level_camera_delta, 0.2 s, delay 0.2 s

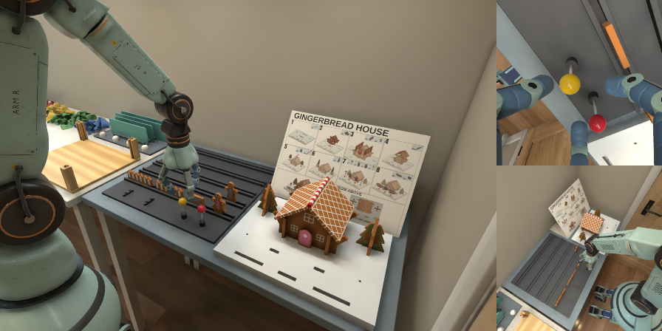R -180 464 682, 1 100 0, 100 -1 0, 53, tips 0 -35 146, 30 17 146, -30 17 147. Base. Camera 573, 0 49 87, 100 -1 0

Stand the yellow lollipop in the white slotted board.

R487504498500500501501t500500500i500500500m500500500 B500500500
